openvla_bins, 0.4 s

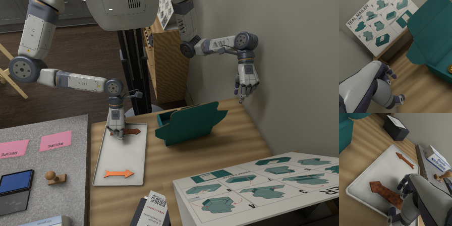R -217 90 847, -1 59 81, 1 81 -59, 31, tips 15 15 109, 16 78 109, 6 43 74, -10 40 66, -21 39 60. L 300 -72 775, 0 74 67, -5 -67 74, 30, tips 15 -16 124, 15 -78 125, 6 -43 75, -10 -41 66, -21 -39 59. Base. Camera 747, 2 -59 -81

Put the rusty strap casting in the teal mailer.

128 129 130 128 128 128 57 128 132 128 128 123 128 128 128 128 128 128 128 128 128 128 128 128 128 128 128 128 79 128 128 128 128 128 128 128 128 128 128 128 128 128 128 128 128 128 128
